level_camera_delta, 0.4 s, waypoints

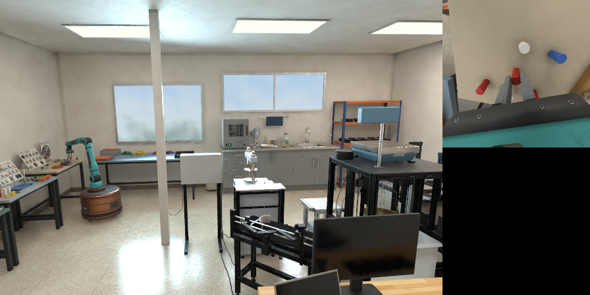R -2579 830 4338, 1 100 0, -84 1 -54, 19. Base. Camera 897, 0 16 99, 100 1 0

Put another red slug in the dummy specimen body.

R526447423500500500495
